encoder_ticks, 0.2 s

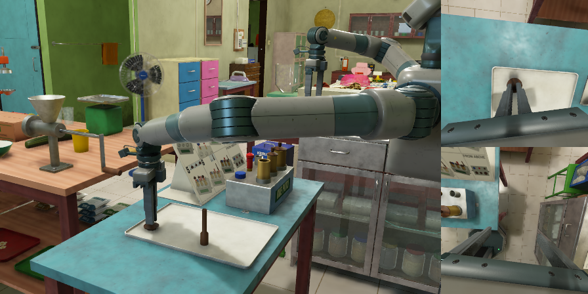R joints 124 60 -104 113 -68 98 -128, 506 -352 320, 0 0 -100, 0 -100 0, 128. L joints 91 48 -109 68 -82 74 -142, 703 459 38, 0 0 -100, 33 -95 0, 12. Torso joints 637. Base. Camera -25 1260 550, 50 -82 -26, -85 -53 2
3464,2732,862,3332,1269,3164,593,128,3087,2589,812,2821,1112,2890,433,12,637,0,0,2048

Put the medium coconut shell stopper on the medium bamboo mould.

3463,2733,862,3333,1269,3163,593,128,3130,2601,800,2871,1117,2912,468,8,637,0,0,2048
